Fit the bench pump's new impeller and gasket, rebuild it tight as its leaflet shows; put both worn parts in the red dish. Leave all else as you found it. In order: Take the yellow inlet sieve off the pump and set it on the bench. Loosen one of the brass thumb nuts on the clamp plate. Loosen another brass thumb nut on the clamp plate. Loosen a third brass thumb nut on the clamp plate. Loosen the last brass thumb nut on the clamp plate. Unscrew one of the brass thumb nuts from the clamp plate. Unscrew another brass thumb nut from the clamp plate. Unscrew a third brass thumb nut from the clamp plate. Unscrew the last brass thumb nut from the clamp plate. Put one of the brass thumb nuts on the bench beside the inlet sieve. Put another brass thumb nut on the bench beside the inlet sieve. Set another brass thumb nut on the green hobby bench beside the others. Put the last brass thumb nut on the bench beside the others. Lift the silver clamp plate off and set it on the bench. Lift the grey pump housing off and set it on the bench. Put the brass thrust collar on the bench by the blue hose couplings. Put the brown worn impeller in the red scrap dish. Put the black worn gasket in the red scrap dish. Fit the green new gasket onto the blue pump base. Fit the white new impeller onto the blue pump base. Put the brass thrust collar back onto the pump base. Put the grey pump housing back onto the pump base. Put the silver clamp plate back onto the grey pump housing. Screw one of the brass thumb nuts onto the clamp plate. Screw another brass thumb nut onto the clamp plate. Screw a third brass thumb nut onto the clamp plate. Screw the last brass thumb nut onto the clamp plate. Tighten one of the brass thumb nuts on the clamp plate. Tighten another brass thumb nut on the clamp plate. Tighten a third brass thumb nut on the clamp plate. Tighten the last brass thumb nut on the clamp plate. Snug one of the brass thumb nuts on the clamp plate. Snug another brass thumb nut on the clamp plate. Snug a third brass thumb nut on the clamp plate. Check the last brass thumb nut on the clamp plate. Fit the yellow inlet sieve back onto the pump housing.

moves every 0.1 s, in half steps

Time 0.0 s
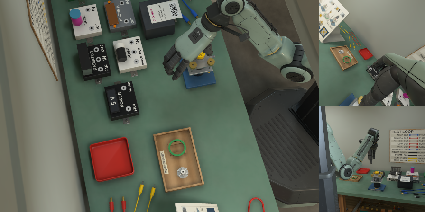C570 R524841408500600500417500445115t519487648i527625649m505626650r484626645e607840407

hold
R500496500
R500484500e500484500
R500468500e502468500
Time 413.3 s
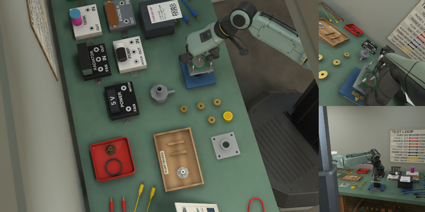C570 R533878429500600501402500482030t522522631i521590632m508553578r486551569e634815393

R498504502
hold
R498504504
hold
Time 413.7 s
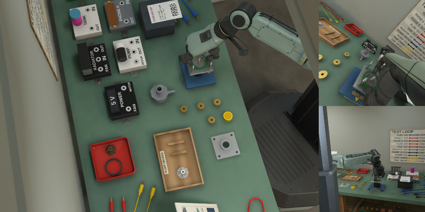C570 R533878429500600501402500482030t522522631i521590632m508553578r486551569e634815393

hold
hold
Rt499502499i500498499
R498500502t499500500i500499500
Rt500499501i500501501
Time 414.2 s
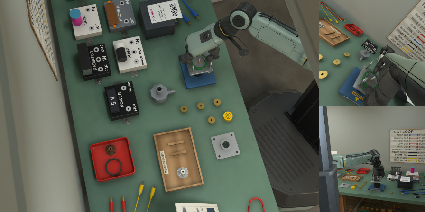C570 R533878429500600501402500482030t521522631i521590632m508553578r486551569e634815393

Rt499499502i499501502
Rt500498503i499502503
R500500504498500500500t500499503
R500498504t500499502i500501502
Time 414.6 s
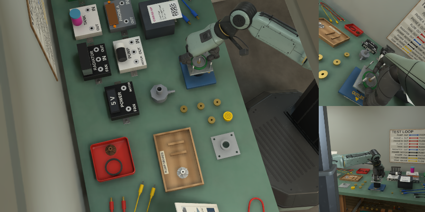C570 R533878429500600500402500482033t521520635i521592635m508553578r486551569e634815393

R498494502
R498490502
R498486504
R498484504
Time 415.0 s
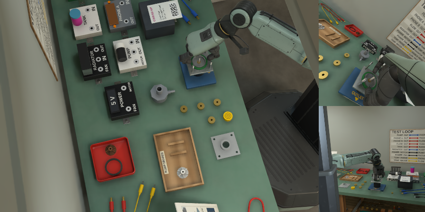C570 R533877429500600500402500482034t521520635i521593636m508553578r486551569e634815393

R498484504
R498476504
R498462504
R496452503
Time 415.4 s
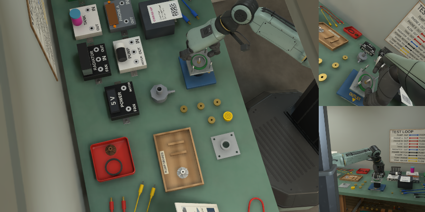C570 R533870429500600500402500482034t521520635i521593636m508553578r486551569e634815393

R498452500m500499504r500499503
R500464498m500499507r500499506
R500484498m500500507r501498508
Rt500499500m500500507
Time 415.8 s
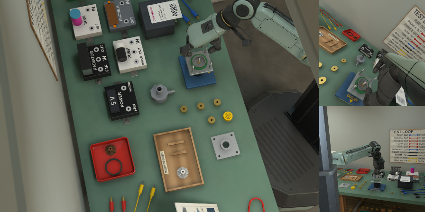C570 R533864429500600500402500482034t521520635i521593636m508552585r486549576e634815393

Rr500499504
Rm500500503
hold
Rm500500501r500500501
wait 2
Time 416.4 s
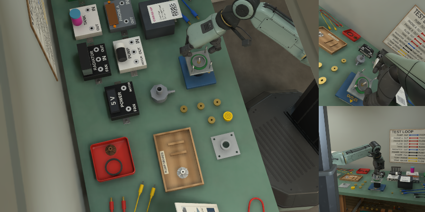C570 R533864429500600500402500482034t521519635i521593636m508552589r486549579e633815393

R499484492500498500500t501503493i501497494
R497468477500494500500t501505493i501496494
R492470449500486500500i501496496
R487482424500478500500t500504499i500496499
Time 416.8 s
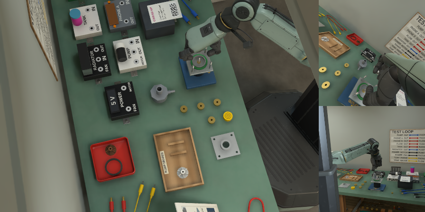C570 R531859421500600500403500474027t522524628i522588631m508552589r486549580e634815393

R485494410500476500500
R483502403498474500500
R484508401498474500500t500501500i500499500
R484512401498474500500t500499500
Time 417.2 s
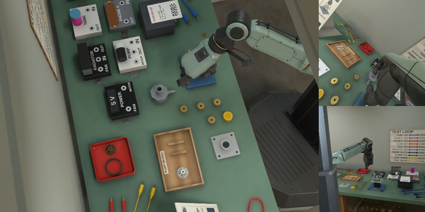C570 R528860399501600501410501456024t522526629i522586630m508552589r486549580e634815391

R483516403498474502500t500502499i500497499m500500499r500500499
R481518403498474502500t500501500i500499500m500501500r500499500
R483520403498474500500t500502500i500498500
R483524403498474500500i500501500m500500501r500500501
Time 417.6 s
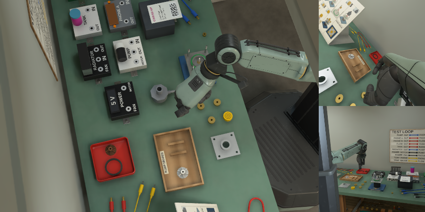C570 R525864378501600501421501439022t522527629i523584630m508553589r486548580e631815391

R483526405498474502500i500501500
R483526405498474502500
R483530407498476502500
R483532407498474502500
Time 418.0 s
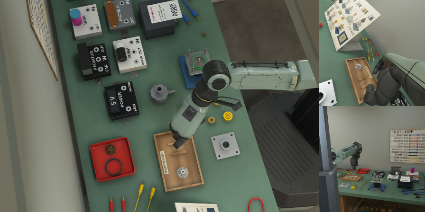C570 R521870357500600501434501424022t522528629i523585630m508552590r486548580e624814389

R485536410498474502500
R484540412498476500500
R486542420498476500500
R488542434498478502500
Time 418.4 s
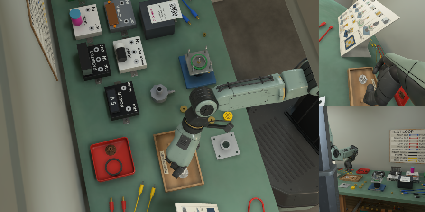C570 R518879338501600501450501413022t522528629i523585630m508552590r486548580e613812385

R491538455498486502500
R495528473498490502500
R497514490
hold
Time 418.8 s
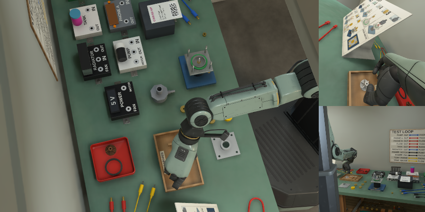C570 R517884333500600500456500410022t522528629i523585630m508552590r486548580e607810382

hold
R500500500
hold
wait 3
R500514502
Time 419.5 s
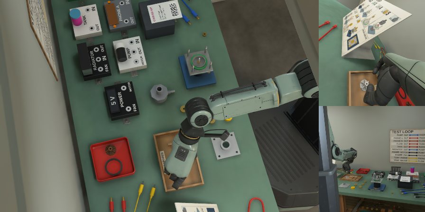C570 R517884333500600500456500410022t522528629i523585630m508552590r486548580e608810382

R499530506
R500538504
R498538502
R500530500
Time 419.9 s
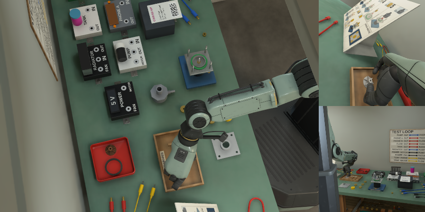C570 R517892333500600500456500410022t522528629i523585630m508552590r486548580e605809382

R500520500
R502510500
hold
hold
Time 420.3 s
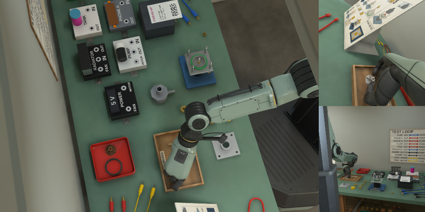C570 R517895333500600500456500410022t522528629i523585630m508552590r486548580e604809382

hold
Rt500502500i500498500
Rt500505500i500495500
hold
Ri500495500
